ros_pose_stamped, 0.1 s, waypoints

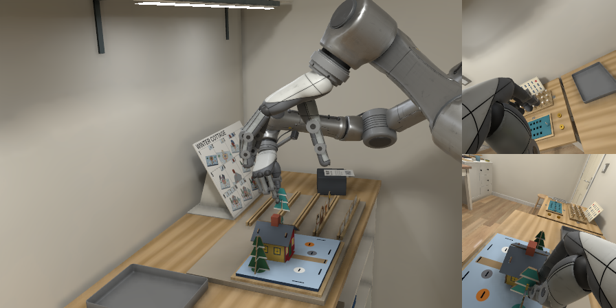R 629 -312 958, -30 17 -94, 38 92 5, 0, tips 17 42 134, 18 57 136, 7 47 72, -11 45 64. L 589 251 1248, 0 0 -100, -100 0 0, 104, tips 9 10 133, 25 -112 135, 6 -113 135, -11 -113 131. Base. Camera 574 996 1465, 14 -95 -27, -99 -13 -3
right_pose: {position: {x: 0.6291, y: -0.3123, z: 0.9582}, orientation: {x: -0.188, y: -0.966, z: -0.056, w: 0.167}}
right_gripper: {position: 0.0000}
right_thumb: {thumb_x: 0.0172, thumb_y: 0.0423, thumb_z: 0.1342}
right_index: {index_x: 0.0177, index_y: 0.0574, index_z: 0.1359}
right_middle: {middle_x: 0.0071, middle_y: 0.0474, middle_z: 0.0720}
right_ring: {ring_x: -0.0106, ring_y: 0.0445, ring_z: 0.0635}
left_pose: {position: {x: 0.5894, y: 0.2513, z: 1.2483}, orientation: {x: 0.707, y: -0.707, z: -0.001, w: 0.000}}
left_gripper: {position: 0.1037}
left_thumb: {thumb_x: 0.0088, thumb_y: 0.0100, thumb_z: 0.1331}
left_index: {index_x: 0.0249, index_y: -0.1124, index_z: 0.1349}
left_middle: {middle_x: 0.0065, middle_y: -0.1126, middle_z: 0.1353}
left_ring: {ring_x: -0.0113, ring_y: -0.1132, ring_z: 0.1313}
base: {forward: 0.0000, left: 0.0000, turn_left: 0.000}

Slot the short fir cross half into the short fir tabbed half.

right_pose: {position: {x: 0.6298, y: -0.3085, z: 0.9451}, orientation: {x: -0.154, y: -0.972, z: -0.050, w: 0.169}}
right_thumb: {thumb_x: 0.0171, thumb_y: 0.0489, thumb_z: 0.1324}
right_index: {index_x: 0.0187, index_y: 0.0516, index_z: 0.1333}
right_middle: {middle_x: 0.0071, middle_y: 0.0473, middle_z: 0.0727}
left_pose: {position: {x: 0.5888, y: 0.2502, z: 1.2488}, orientation: {x: 0.707, y: -0.707, z: 0.000, w: 0.000}}
base: {forward: 0.0001, left: 0.0007, turn_left: 0.000}
